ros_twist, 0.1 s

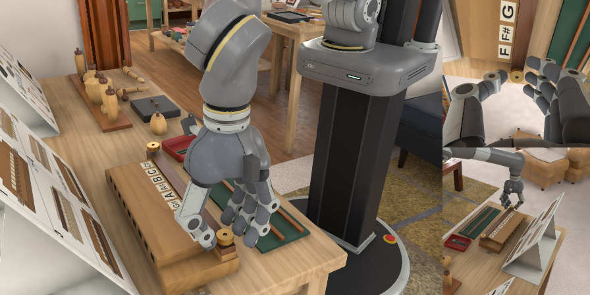R 745 201 79, 0 0 -100, -98 20 0, 31, tips 0 -28 176, 30 26 178, 0 26 178, -30 26 178. Camera 1088 528 476, -63 -62 -48, -71 71 1

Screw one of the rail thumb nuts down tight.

twist: {linear: {x: 0.000, y: -0.005, z: 0.002}, angular: {x: -0.01, y: 0.01, z: 0.20}}
gripper: {position: 0.031}
thumb: {thumb_x: 0.000, thumb_y: 0.000, thumb_z: 0.000}
index: {index_x: 0.000, index_y: 0.000, index_z: 0.000}
middle: {middle_x: 0.000, middle_y: 0.000, middle_z: 0.000}
ring: {ring_x: 0.000, ring_y: 0.000, ring_z: 0.000}
